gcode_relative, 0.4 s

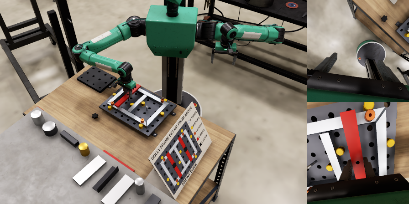R 493 -223 97, 0 0 -100, -46 -89 0, 30. L 382 334 331, 0 0 -100, 0 -100 0, 110. Base. Camera 1726 176 1411, -67 -13 -74, -16 99 -3

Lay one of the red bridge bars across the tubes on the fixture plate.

T1 G91 G1 X-0.6 Y-0.2 Z-16.3 A0.0 B0.0 C0.0 S0.0
